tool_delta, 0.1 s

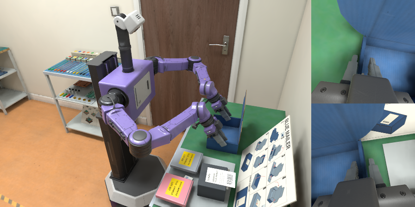R 281 792 831, 58 79 -23, -37 0 -93, 28. L 354 789 1025, 56 80 -22, -36 -1 -93, 28. Base. Camera 1641, -4 55 84, 100 7 0

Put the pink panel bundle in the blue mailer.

R509526460502483495500 L500542456500482494500 B500500500
